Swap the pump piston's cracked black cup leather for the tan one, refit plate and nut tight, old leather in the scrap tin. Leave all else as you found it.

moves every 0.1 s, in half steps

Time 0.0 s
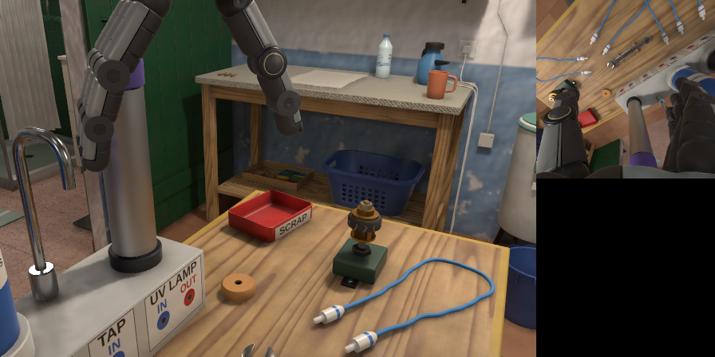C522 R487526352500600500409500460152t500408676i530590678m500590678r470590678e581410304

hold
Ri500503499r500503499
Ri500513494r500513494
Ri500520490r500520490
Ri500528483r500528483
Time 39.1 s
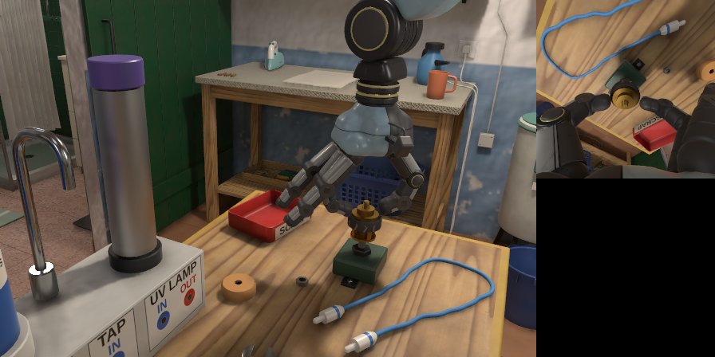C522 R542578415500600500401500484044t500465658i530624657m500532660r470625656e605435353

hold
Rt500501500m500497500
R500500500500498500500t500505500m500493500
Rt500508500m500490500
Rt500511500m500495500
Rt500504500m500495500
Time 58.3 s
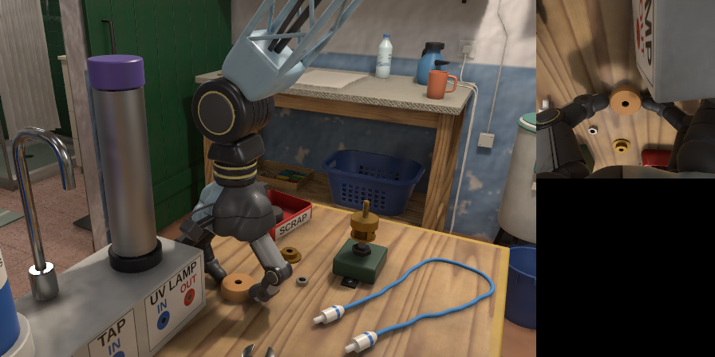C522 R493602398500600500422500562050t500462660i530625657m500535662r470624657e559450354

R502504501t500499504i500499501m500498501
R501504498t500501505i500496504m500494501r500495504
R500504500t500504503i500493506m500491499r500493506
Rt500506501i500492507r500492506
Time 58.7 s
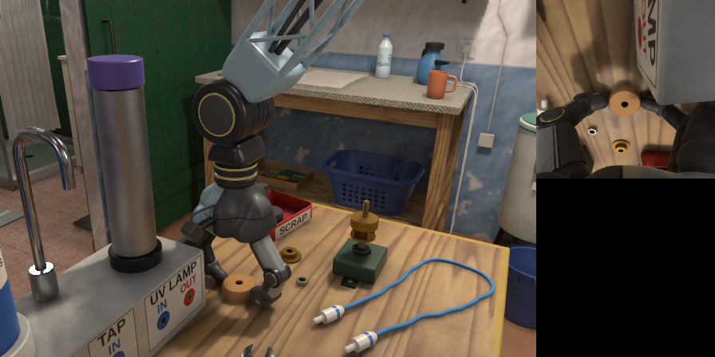C522 R493602398500600500421500562048t500462662i530621660m500533662r470620660e559450355

R500496500t500507497i500490508m500491495r500492506
R500484500i500493505m500492495r500492506
R500462500t500508495i500494505m500490496r500492505
R502442501502496501500t500508494i500496503r500492505
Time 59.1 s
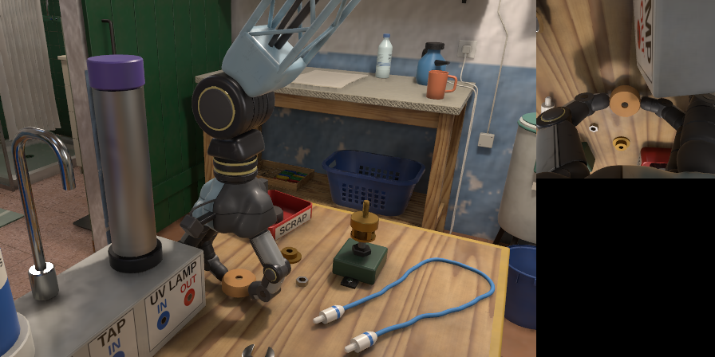C522 R493599397500600500421500562045t500464661i530611668m500532660r470611668e560448353

R509422504500486500500i500497502r500492505
R521412507500476500500r500492505
R536406513500466500500t500506497r500492505
R553410518500462500500r500493504
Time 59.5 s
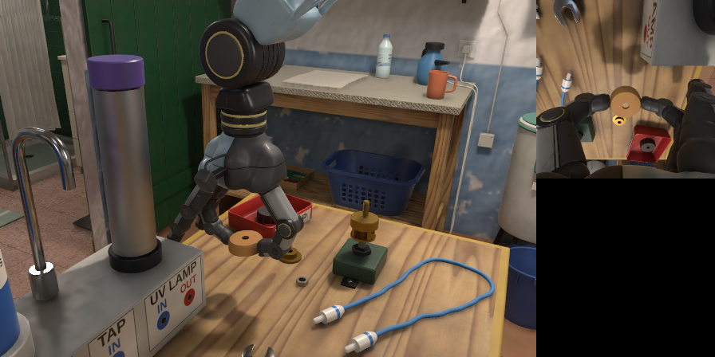C522 R497582399500600501413500549044t500465658i530608671m500533661r470601674e569439349

R571424526498458499500i500499501
R586440532498458499500
R596460534498458499500i500499500m500489496r500499500
R600472536498460499500e583484505
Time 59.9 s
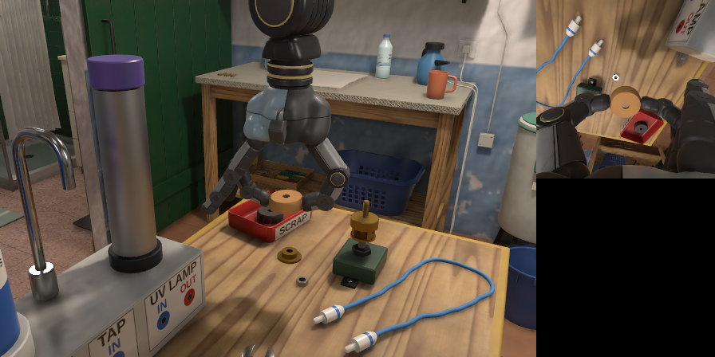C522 R513570404500600501402500521044t500465658i530606672m500533660r470597676e585432346

R604484538498460499500
R604494538498460499500i500505497r500498501
R598502535500464500500
R587510531500470500500
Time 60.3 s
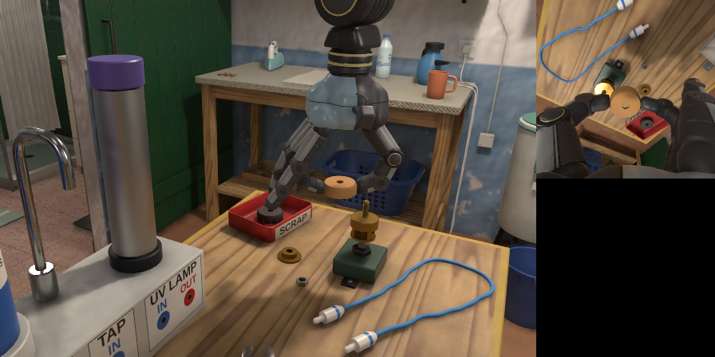C522 R533568412500600500400500493044t500465658i530605672m500532660r470595676e600430348

R564522523500480500500
R536532513
R513532505
R502526501501500498500
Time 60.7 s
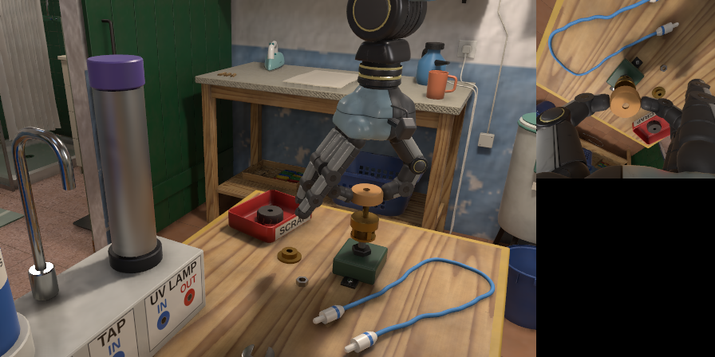C522 R543573415500600500401500484044t500465658i530608671m500532660r470594677e606432350

R501516498
hold
R500500500500500500500
hold
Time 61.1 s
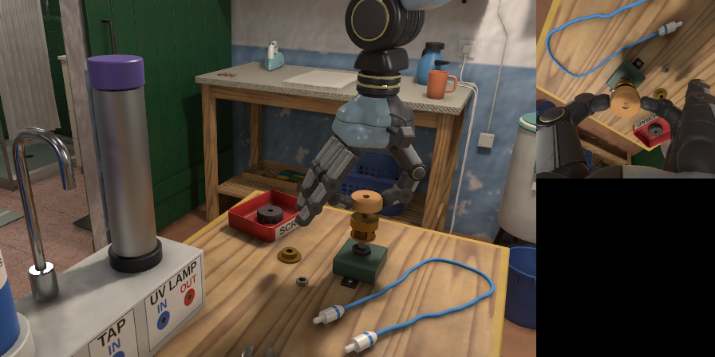C522 R543575415500600500401500484044t500465658i530608670m500532660r470594677e605433351

hold
hold
R501500498
R502502496
R501504498
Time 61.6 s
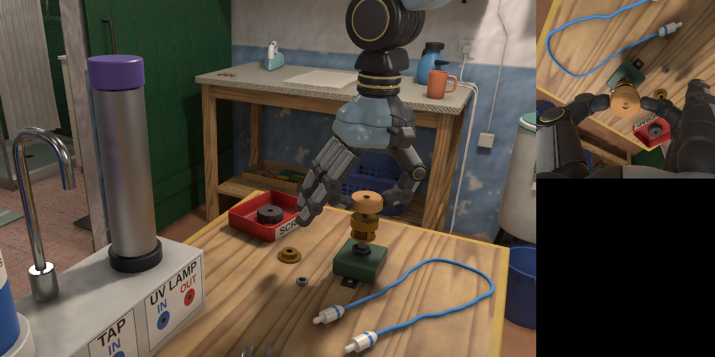C522 R543575415500600500401500484044t500465658i530608670m500532660r470594677e605433351

R500506500
R501506503
R501506503
R499504502
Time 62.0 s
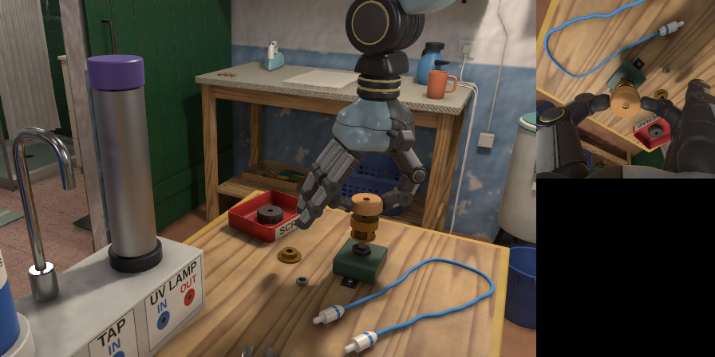C522 R543576415500600500401500484044t500465658i530608670m500532660r470594677e605434352

R500506500
R500508500
R500510500
R500510500
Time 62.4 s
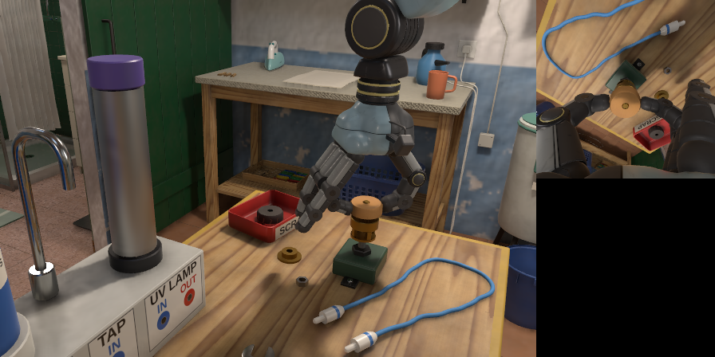C522 R543578415500600500401500484044t500465657i530608670m500532660r470594677e604434352

R500510500
R500512500
R500512500
R500512500
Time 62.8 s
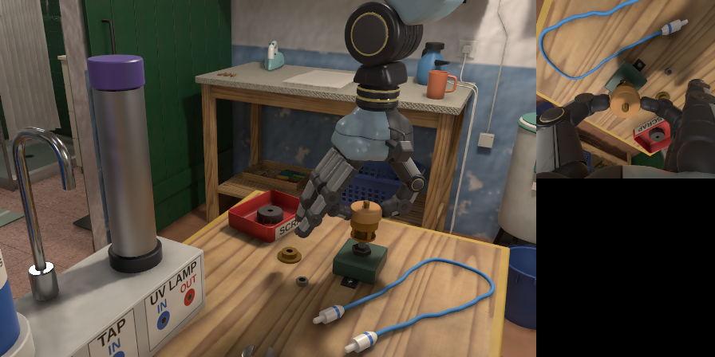C522 R543580415500600500401500484044t500465657i530608670m500532660r470594677e604435353

R500512500
R500510500
R502510501
R502510501
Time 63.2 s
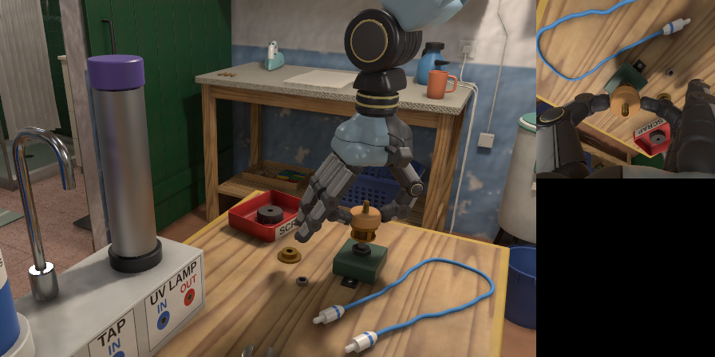C522 R543582415500600500401500484044t500465658i530608670m500532660r470594677e604436354

R502512501
R502508501
R500504500
hold
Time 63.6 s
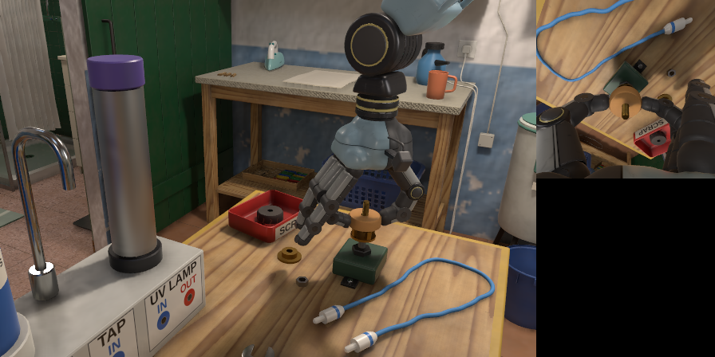C522 R543583415500600500401500484046t500464658i530608670m500533660r470594677e603437355

hold
R500500500
hold
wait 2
R500500500
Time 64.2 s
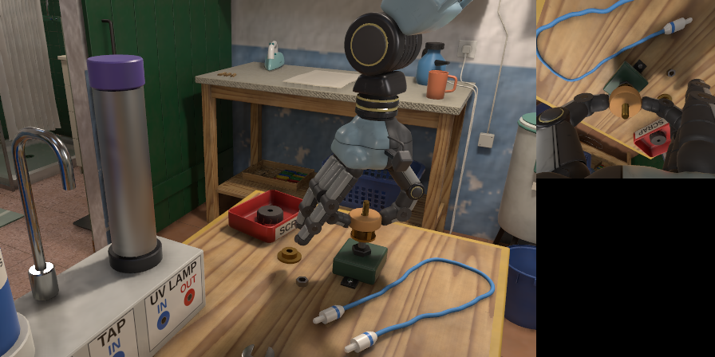C522 R543583415500600500401500484046t500464658i530608670m500533660r470594677e603437355

hold
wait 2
R500502500t500504499m500491497
R500504500500498500500t500501500m500497500
Rt500500501m500500501
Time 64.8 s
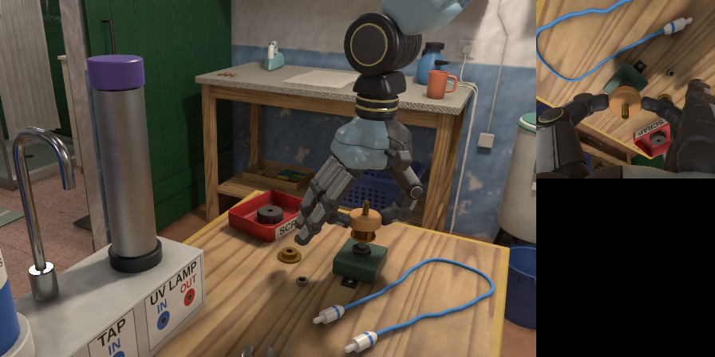C522 R543583415500600500401500484047t500463658i530608670m500533660r470594677e603437355

R502502501t500500501m500501500
R502492501t500500502m500501500
R500478500t500499503m500501501
R497456501t500497506m500503505
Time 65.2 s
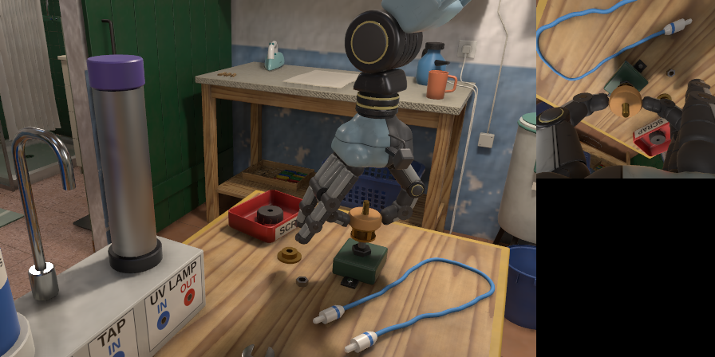C522 R543582415500600500401500483051t500462660i530608670m500536661r470594677e604436354

R495438502t500497505m500503506
R478426506i500504497m500503505r500507496
R456426512t500501499i500508495m500501502r500517491
R426452521t500501499i500506495r500519489
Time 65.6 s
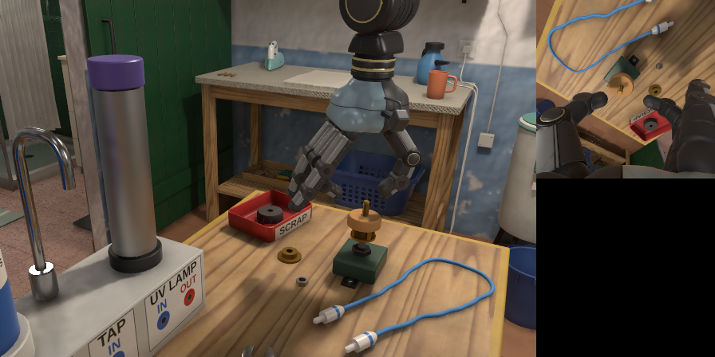C522 R538568416500600501401500483057t500459665i530610669m500540667r470601673e604431349

R406488527i500511491r500518488
R399530527t500499500i500511491r500513490
R410558522i500510492r500510492
R434584517r500507494
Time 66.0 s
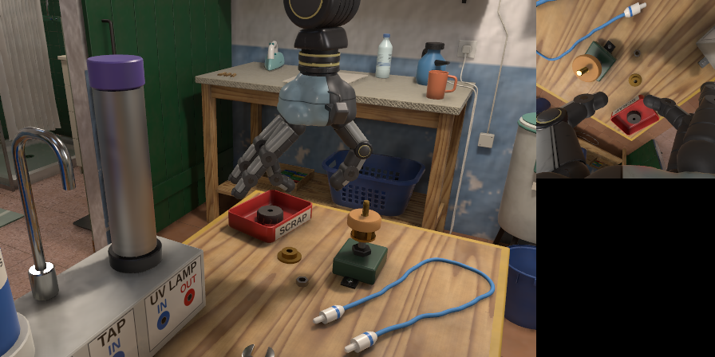C522 R520571421500600500401500483057t500459665i530622659m500540667r470621660e592440357

R456598512
R475598507502502501500e471556542
R490582502
R498558499
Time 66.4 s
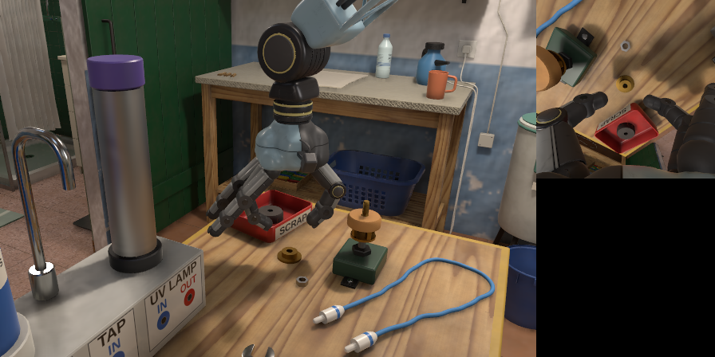C522 R513589423501600500401501484057t500459665i530625657m500540667r470624657e585451366

R501538498
R500518500
hold
hold
